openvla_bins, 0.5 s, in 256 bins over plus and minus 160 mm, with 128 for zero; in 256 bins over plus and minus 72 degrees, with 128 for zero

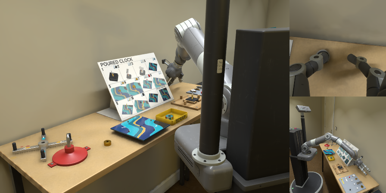R 141 -72 1624, -32 66 68, 64 -38 67, 47, tips 0 -36 176, 30 125 157, 0 34 178, -30 125 157. Base. Camera 1315, -2 -95 -30

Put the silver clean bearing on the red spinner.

146 131 118 128 127 126 81 128 128 128 128 128 128 128 128 128 128 128 128 128 128 128
